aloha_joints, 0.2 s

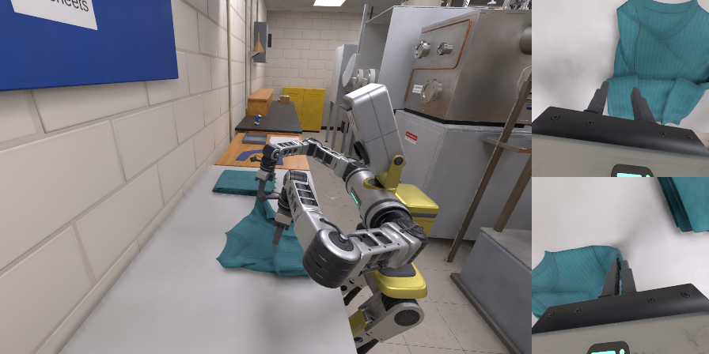R joints 102 58 -92 108 -93 92 -110, 458 -273 972, 19 -7 -98, -35 -94 0, 6. L joints 109 39 -89 122 -82 90 -107, 374 104 1004, 20 -3 -98, -17 -99 0, 40. Torso joints 354. Base. Camera 390 752 1501, 4 -91 -41, -100 -6 4
[1.901, 0.684, -1.559, 2.128, -1.433, 1.562, -1.860, 0.36, 1.786, 1.020, -1.611, 1.891, -1.616, 1.600, -1.920, 0.05, 0.354, 0.000, 0.000, 0.000]

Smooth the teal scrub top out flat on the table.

[1.883, 0.614, -1.558, 2.101, -1.452, 1.546, -1.884, 0.36, 1.753, 1.067, -1.627, 1.907, -1.651, 1.570, -1.910, 0.07, 0.354, 0.000, 0.000, 0.000]
